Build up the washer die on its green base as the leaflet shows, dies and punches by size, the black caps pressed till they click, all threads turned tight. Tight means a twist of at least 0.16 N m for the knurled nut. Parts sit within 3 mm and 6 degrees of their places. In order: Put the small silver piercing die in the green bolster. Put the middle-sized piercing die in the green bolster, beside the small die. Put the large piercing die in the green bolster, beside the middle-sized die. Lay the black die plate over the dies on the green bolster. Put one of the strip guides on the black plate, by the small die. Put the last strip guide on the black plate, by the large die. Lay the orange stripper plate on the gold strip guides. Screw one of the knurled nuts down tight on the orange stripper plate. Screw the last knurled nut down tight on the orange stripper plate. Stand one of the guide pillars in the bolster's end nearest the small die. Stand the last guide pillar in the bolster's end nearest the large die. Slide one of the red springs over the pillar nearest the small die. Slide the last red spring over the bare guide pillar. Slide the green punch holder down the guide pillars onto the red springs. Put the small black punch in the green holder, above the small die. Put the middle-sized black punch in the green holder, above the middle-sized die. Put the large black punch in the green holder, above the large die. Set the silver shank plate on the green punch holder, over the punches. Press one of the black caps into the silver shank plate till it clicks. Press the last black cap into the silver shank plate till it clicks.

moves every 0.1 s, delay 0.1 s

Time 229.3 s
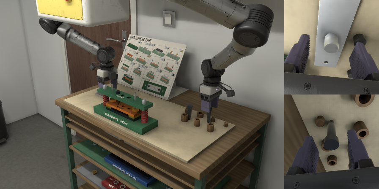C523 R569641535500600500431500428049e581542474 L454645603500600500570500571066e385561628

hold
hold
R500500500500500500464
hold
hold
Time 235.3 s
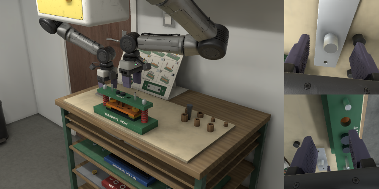C523 R493615543500600500440500420052e568557506 L454645603500600500570500571066e385561628

R558517497500488500500
R557520497500489500500
R556520497500489500500
R556520497500489500500
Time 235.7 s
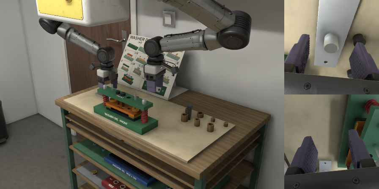C523 R517622542500600500454500411052e578546493 L454645603500600500570500571066e385561628

R557520497500489500500
R557519498500489499500e511481486
R554519498500489499500
R543515498500491500500
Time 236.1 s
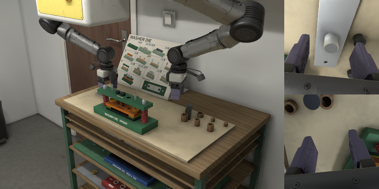C523 R541630541500600500469500405052e583539486 L454645603500600500570500571066e385562628

R530510498500494500500
R515505499
hold
hold
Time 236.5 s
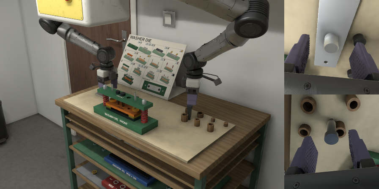C523 R552634541500600500476500403052e583537485 L454645603500600500570500571066e385561628

hold
hold
R495508502500499500500
R490516504
R491518503
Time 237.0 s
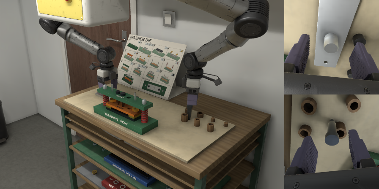C523 R551636541500600500477500403052e582540487 L454645603500600500570500571066e385561628

R496514501
R500507500
hold
hold
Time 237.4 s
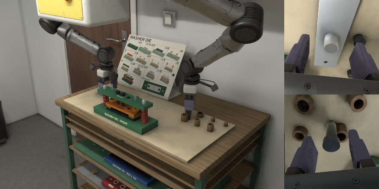C523 R549641542500600500477500403052e581542488 L454645603500600500570500571066e385561628

R500500500500500500464
hold
hold
hold
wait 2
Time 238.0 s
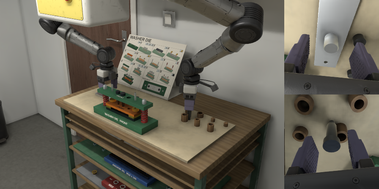C523 R549641542500600500477500403041e581542488 L454645603500600500570500571066e385561628

hold
hold
hold
hold
R500487500500500500490
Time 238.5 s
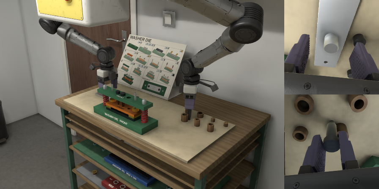C523 R549641542500600500477500403025e581542488 L454645603500600500570500571066e385561628

R499474500500501500500
R490461499500503500500
R477455499500505500500e507483496
R461459498500509500500e503492503
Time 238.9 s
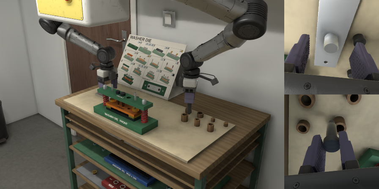C523 R548632542500600500475500403025e583538485 L454645603500600500570500571066e385561628

R450467498500512500500
R443472497500513501500
R442473497500512501500
R443472497499513500500
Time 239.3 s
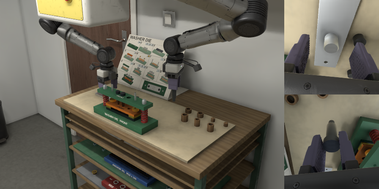C523 R525615540500600501458501409025e582540491 L453645603500600500570500571066e385562628

R443472497499513500500
R442472497500513500500
R443476496500513501500
R447491497500512501500e467531534
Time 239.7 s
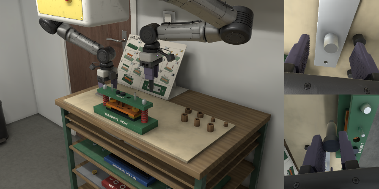C523 R501603539500600500442500418025e573551505 L454645603500600500570500571066e385562628

R453509497500511500500e465533526
R467521498500508500500e472527513
R482523498
R495515499500501500500
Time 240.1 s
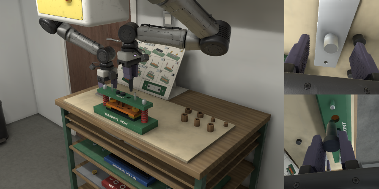C523 R484607538500600500432500427025e561562512 L453645603500600500570500571066e385561628

R499505500
hold
hold
R500502500
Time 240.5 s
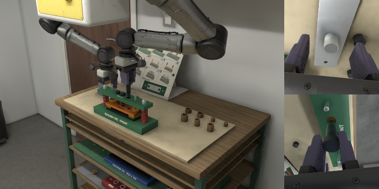C523 R483610538500600500431500427025e561563512 L454645603500600500570500571066e385561628

R500505500
R500508500
R500509500
R500511500
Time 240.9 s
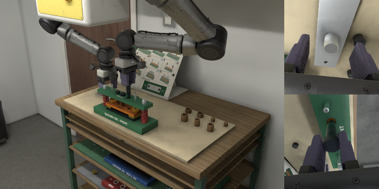C523 R483613538500600500431500427025e560563511 L454645603500600500570500571066e385561628

R500514500
R500518500
R500522500
R500521500
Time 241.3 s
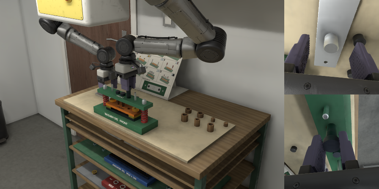C523 R483619538500600500431500427025e559566509 L454645603500600500570500571066e385561628

R500518500
R500513500
R500509500500500500515
hold
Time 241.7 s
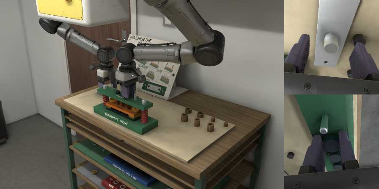C523 R483627538500600500431500427025e558568507 L454645603500600500570500571066e385561628

hold
hold
hold
hold
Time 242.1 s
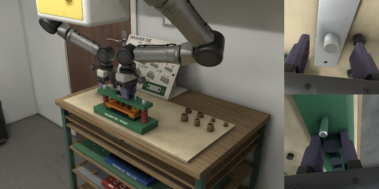C523 R483627538500600500431500427039e558568507 L454645603500600500570500571066e385561628

hold
hold
R500489500500500500540 L502509498500500500485
R503477499 L504518496
R517469492e520482495 L504519495
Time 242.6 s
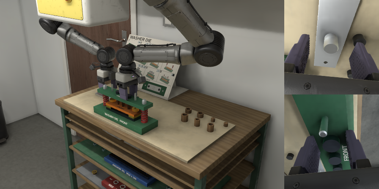C523 R483624538500600500432500427054e559566508 L454647602500600500570500571066e387563627

R532469485e531474482 L502513498
R544480479e537470465 L501507499500500500460
R550494475e536468453 L500502500500500500464
R554502473e533466445
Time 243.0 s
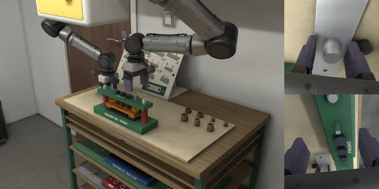C523 R497614531500600500431500427080e573554495 L455652601500600500570500571038e388565625

R555504473e527465443 L500500500
R554505474e522464443
R553505474e516463446
R554505473
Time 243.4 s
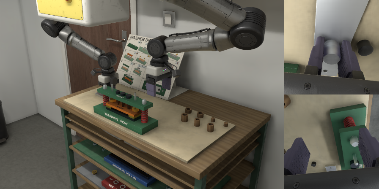C523 R520616520500600500431500427080e582539472 L455652602500600500570500571025e388565625

R552504474
R542503479
R528502486
R514502493
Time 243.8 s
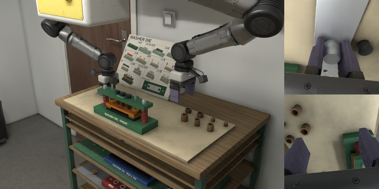C523 R540617511500600500431500427080e583529455 L455652602500600500570500571025e388565625

hold
hold
R500500500
L500498499
L501488497
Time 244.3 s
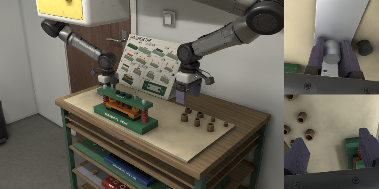C523 R542618510500600500431500427080e583528454 L455652602500600500570500571025e388565625

L503474493
L509457482
L514445470e507496506
L516442461e515501504
